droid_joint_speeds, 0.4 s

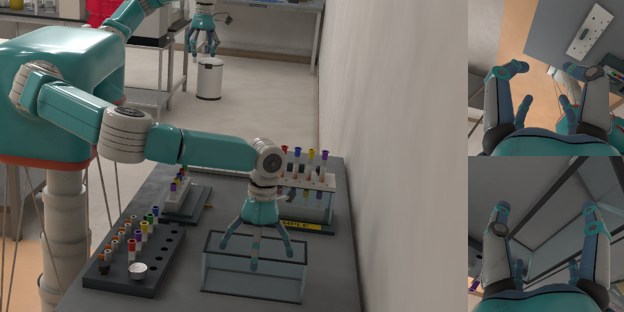R joints 73 58 -76 69 -88 80 -63, 560 -380 912, 0 -1 -100, -2 -100 1, 126, tips 0 -72 123, 73 0 123, 0 72 123, -73 0 123. L joints 67 106 -40 115 -62 106 12, 317 440 1168, -1 0 -100, 92 -39 -1, 71, tips 0 42 123, 42 0 123, 0 -42 123, -42 0 123. Torso joints 462. Base. Camera 551 -1518 1555, -5 93 -36, 99 8 8

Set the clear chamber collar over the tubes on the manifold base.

[0.00, 0.00, 0.00, 0.00, 0.00, 0.00, 0.00, 0.14, 0.000, 0.027, 0.000, 0.000, 0.000, 0.000, 0.000, -0.039, 0.007, 0.000, 0.000, 0.000, 0.00, 0.00, 0.00, 0.00, 0.00, 0.00, 0.00, 0.44, 0.000, 0.000, 0.000, 0.000, 0.000, 0.000, 0.000, 0.000, 0.000, 0.000, 0.000, 0.000, 0.000, 0.000, 0.000, 0.000]
